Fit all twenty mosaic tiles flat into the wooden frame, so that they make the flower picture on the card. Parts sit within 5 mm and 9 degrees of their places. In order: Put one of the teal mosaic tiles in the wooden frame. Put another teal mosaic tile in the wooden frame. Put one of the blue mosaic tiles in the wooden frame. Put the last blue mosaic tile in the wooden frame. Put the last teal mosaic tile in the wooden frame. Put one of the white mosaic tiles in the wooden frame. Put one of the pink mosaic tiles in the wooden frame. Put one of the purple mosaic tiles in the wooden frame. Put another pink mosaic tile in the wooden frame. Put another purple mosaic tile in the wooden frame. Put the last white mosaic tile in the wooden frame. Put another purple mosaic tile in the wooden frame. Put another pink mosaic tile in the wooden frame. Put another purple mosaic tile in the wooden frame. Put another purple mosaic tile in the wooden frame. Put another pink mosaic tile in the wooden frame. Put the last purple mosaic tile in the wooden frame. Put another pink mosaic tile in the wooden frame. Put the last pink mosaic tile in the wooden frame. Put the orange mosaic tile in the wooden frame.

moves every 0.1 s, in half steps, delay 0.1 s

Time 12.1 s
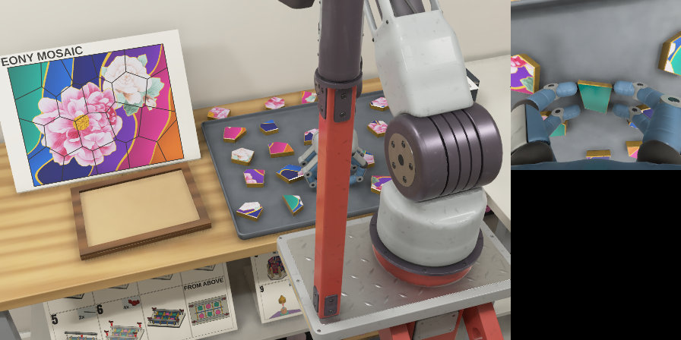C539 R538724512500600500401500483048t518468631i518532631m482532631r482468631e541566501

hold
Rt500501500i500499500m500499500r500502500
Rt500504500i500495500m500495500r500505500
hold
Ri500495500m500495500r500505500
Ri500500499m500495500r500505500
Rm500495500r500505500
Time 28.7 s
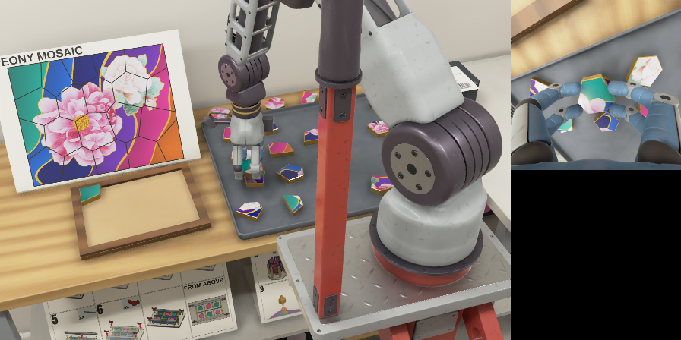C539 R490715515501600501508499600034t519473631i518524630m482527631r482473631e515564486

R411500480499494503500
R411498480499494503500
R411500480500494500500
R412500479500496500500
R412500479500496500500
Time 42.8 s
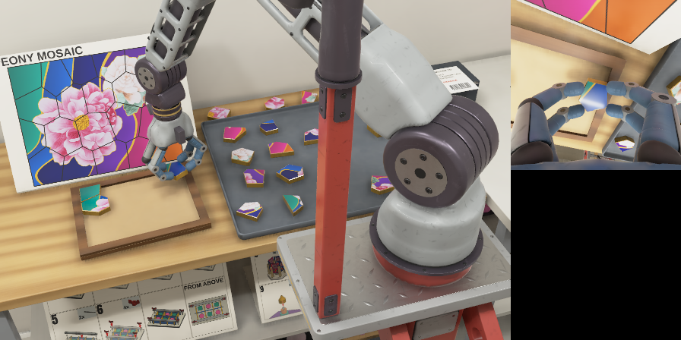C539 R450715514500600500582500557028t519478630i518522630m482522630r482475631e496575480

R411504480500502500500
R411504482
R412504483501502502500
R417506486
R428506490
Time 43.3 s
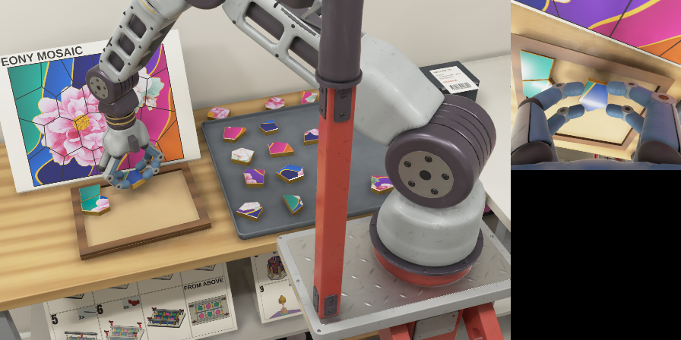C539 R427716510500600500583500556028t519478630i518522630m482522630r482475631e485584475

R443506494500502500500
R465504495
R482504499
R494500501
hold
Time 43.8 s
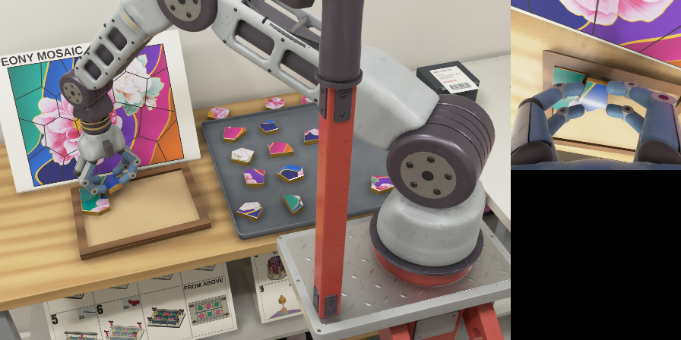C539 R417717508500600500583500555028t519478630i518522630m482522630r482475631e479592473

hold
R500500500
hold
R500502500
R497504499
R497506499
R499508498
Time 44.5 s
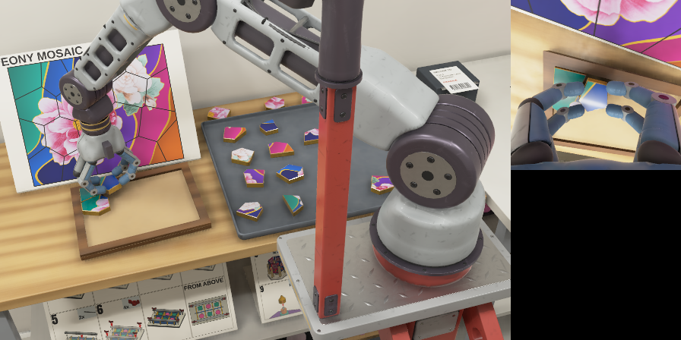C539 R416718508500600500583500555028t519478630i518522630m482522630r482475631e479593473

R500510500
R500510500
R499508498
R498506496
R498508496
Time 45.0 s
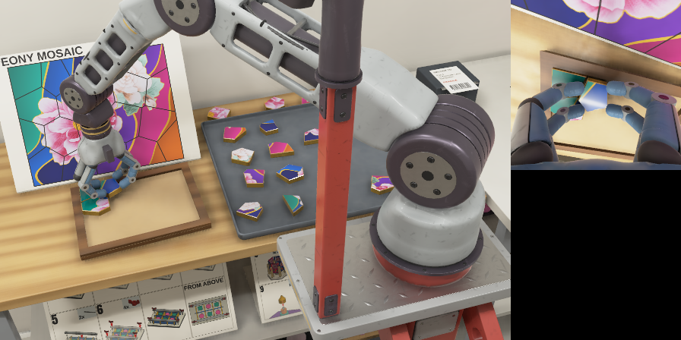C539 R416720508500600500583500555028t519478630i518522630m482522630r482475631e479594473

R500508500
R498506501
R496502502
hold
hold
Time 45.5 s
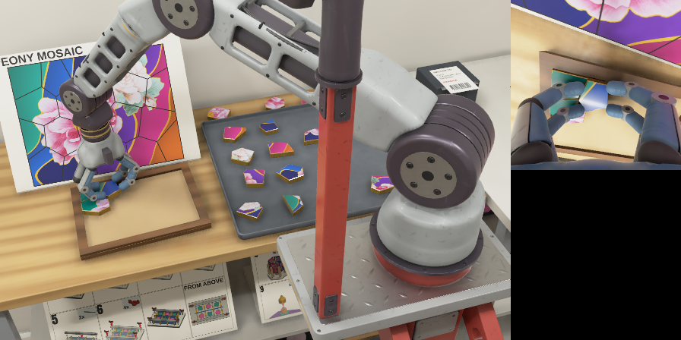C539 R416721508500600500583500555028t519478630i518522631m482522630r482475631e478595473

hold
Rt500502499i500495498m500496499r500506498
Rt500499500i500499500m500499500r500501500
R500500500i500501500m500501500r500499500
hold
Rt500498500i500502500m500502500r500498500
Ri500502500m500502500r500498500
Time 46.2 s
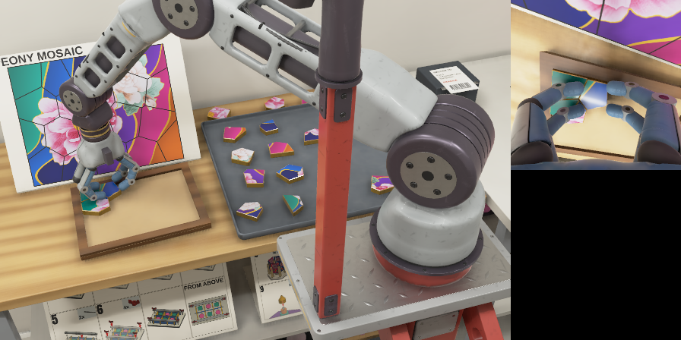C539 R416721508500600500583500555029t519477630i518522631m482522631r482475631e478595473

Rt500495500i500505500m500505500r500495500
Rr500494500
hold
Rr500496500
hold
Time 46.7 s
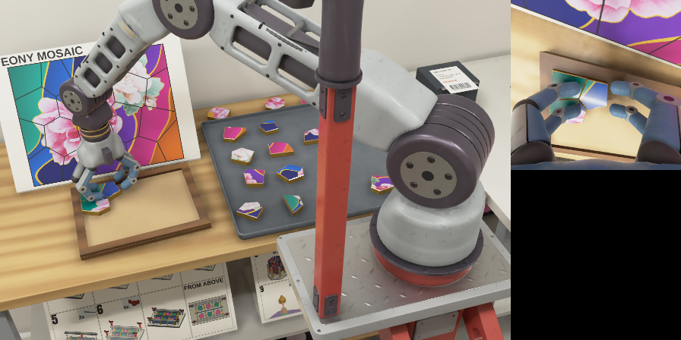C539 R416721508500600500583500555040t519472630i518527631m482528631r482469630e478595473

hold
R500498500
hold
R500494500i500501500m500501500r500501500
R500492500r500503500
R511488500r500504500
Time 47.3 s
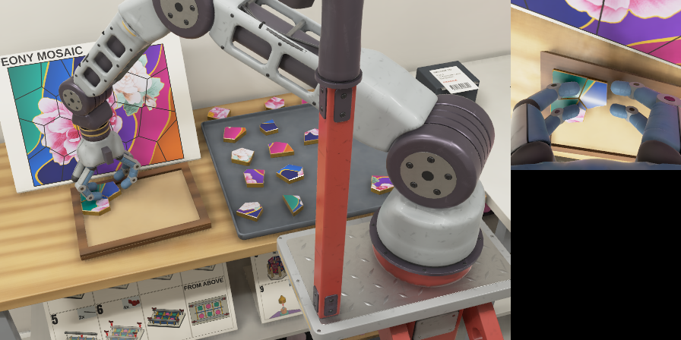C539 R416720508500600500583500555040t519472630i518528631m482528631r482468630e478595473

R526484500500502500500
R552478499500504500500
R581476500500504500500
R608478503500504500500
R623480508500506500500
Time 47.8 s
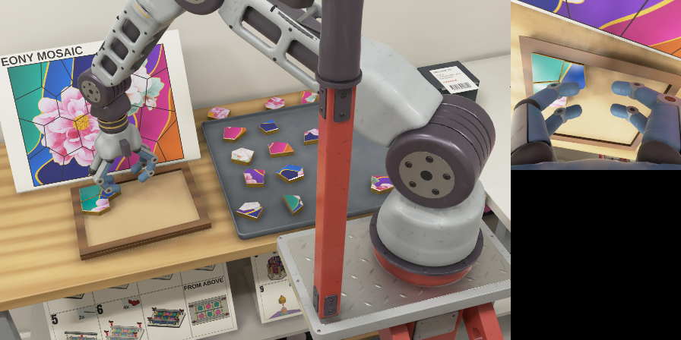C539 R429715508500600500584500554041t519472630i518528631m482529631r482471630e483586473

R630486518499508498500
R630492529499508498500
R629498540499506498500
R624498551499506498500
R617500565499506498500
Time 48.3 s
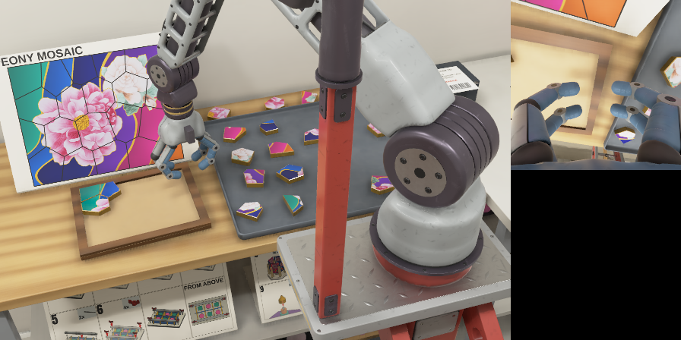C539 R461713515500600500588500548041t519472630i518528631m482529631r482471630e499571479

R611500574500506500500
R604502584500506500500
R595504594502506499500
R585508605501506497500
R577510608501508497500
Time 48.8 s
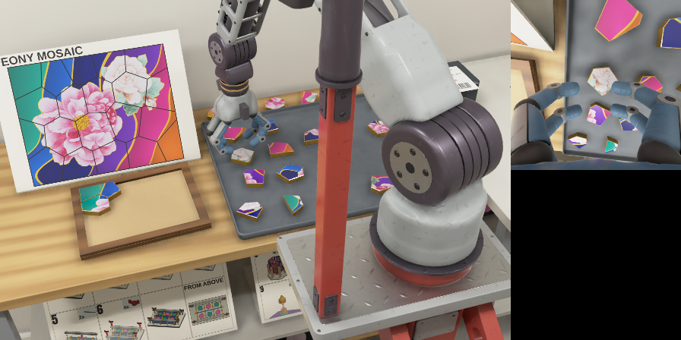C539 R488713536500600500590501543041t519472630i518528631m482529631r482472630e516569492

R566512609
R556514604500506500500
R540514587
R527514562502504499500
R513512536502502499500
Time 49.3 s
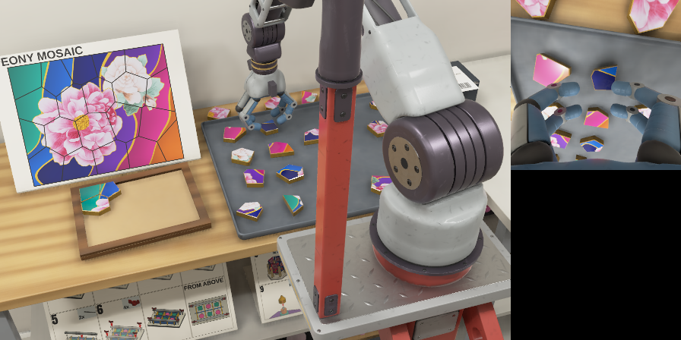C539 R503717561500600499592501539041t519472630i518528631m482529631r482472630e527579506

R505510517
hold
hold
R500500500
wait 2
R502508499
R502518499
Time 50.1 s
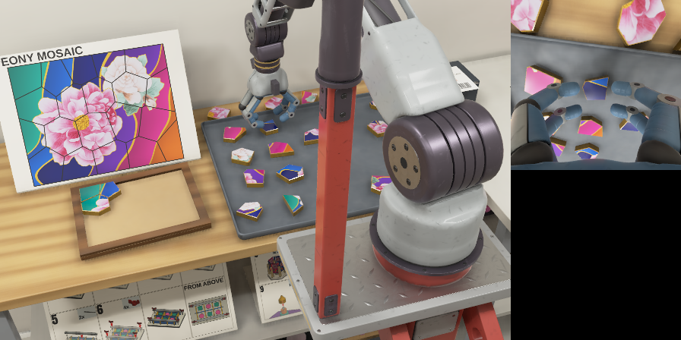C539 R504718564500600500592500538041t519472630i518528631m482529631r482472630e528582509

R502524499
R499524498
R500518500
R498510501
R500504500
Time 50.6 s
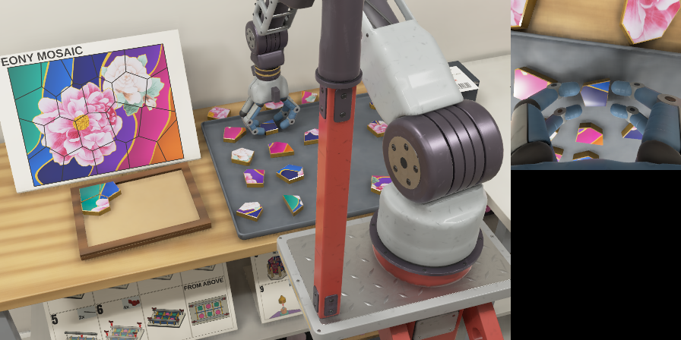C539 R504723564500600499592500538041t519472630i518528631m482529631r482472630e527585511

hold
hold
hold
Rt500503501i500496500m500496500r500503500
Rt500505501i500495500m500495500r500505500
Ri500495500m500495500
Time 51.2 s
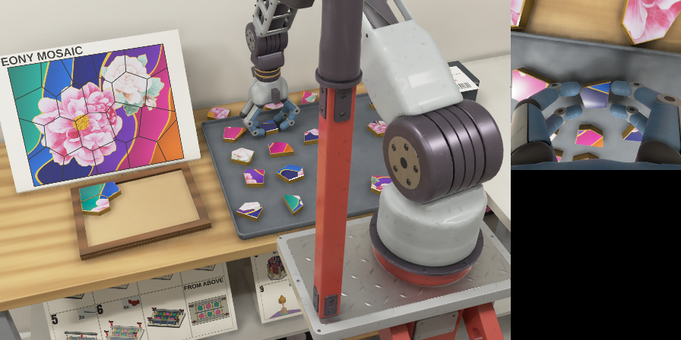C539 R504724564500600500592500538038t519473631i518527631m482527631r482473630e527586511

Rt500503500i500495500m500495500r500505500
Rt500497499i500500499m500495500r500505500
Ri500500499m500495500r500505500
Rt500499499i500499499m500499500r500500501
Rt500503499i500495498m500496498r500503498
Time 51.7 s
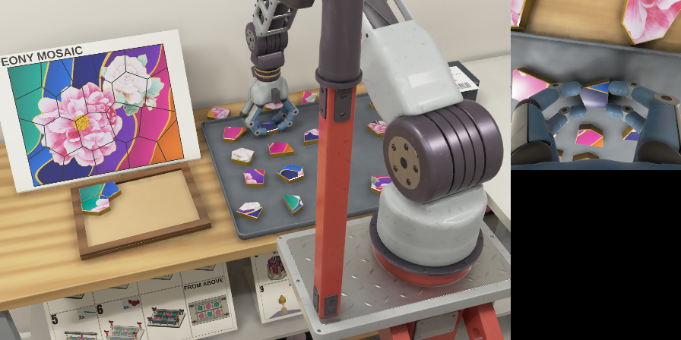C539 R504724564500600500592500538035t519473630i518525630m482522631r482478631e527586511

Rt500505499i500493498m500494497r500506497
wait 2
Rt500504499i500493498m500494498r500507497
Rt500505498m500493497r500508496
Ri500492497m500492497r500509496
hold
R500498500t500504499i500494498m500494498r500507497
R500494500r500506497
R500488500503500501500
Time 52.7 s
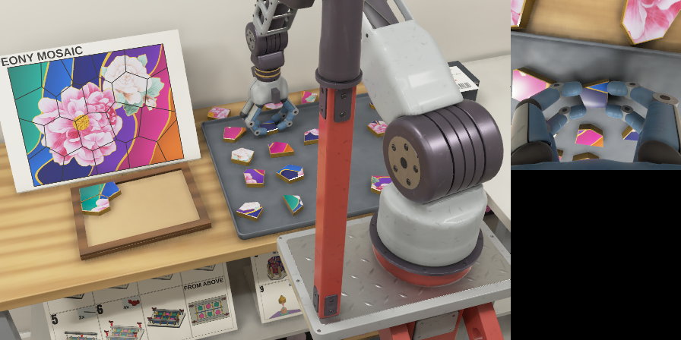C539 R504724564500600500592500538032t519475630i518523630m482521630r482478631e527585511

R500480500
R497474493500496500500
R493472483500492500500
R488472466500486500500
R481476447500476500500
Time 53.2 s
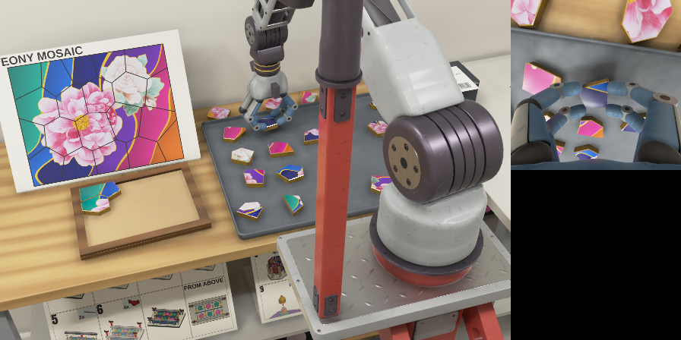C539 R504719563500600501591500541032t519475631i518523630m482521630r482478631e527581508

R472484431499468498500
R465492419499464498500
R459496415498462501500
R455498417498460501500
R449500422500460500500
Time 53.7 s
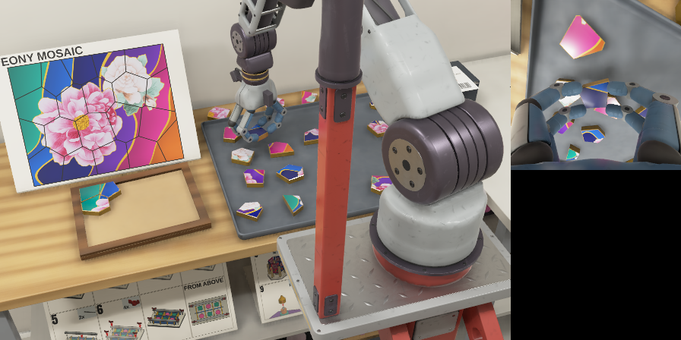C539 R496715545500600500577500564032t519475631i518523630m482521630r482478631e522572499

R443500424500460500500
R437500429498460501500
R433500435498462501500
R426500440500462500500
R422500446500460500500
